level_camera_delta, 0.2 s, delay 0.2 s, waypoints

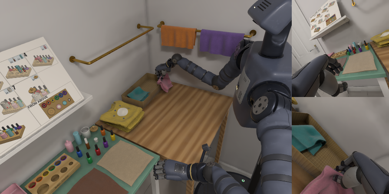R 42 767 1321, -9 98 20, -90 -16 41, 3, tips 20 32 125, 27 49 125, 4 49 126, -13 47 121, -28 49 110. L 13 757 519, -44 84 32, 86 50 -12, 34, tips 15 -22 124, 21 -71 125, 4 -71 125, -12 -72 122, -28 -74 109. Base. Camera 858, -5 58 82, 100 8 0

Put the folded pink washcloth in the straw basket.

R477501494500500500497t498528489i492486494m501493496r500500500l500501500 L499499500500501500501t500500500i500500500m500500500r500500500l500500500 B500500500
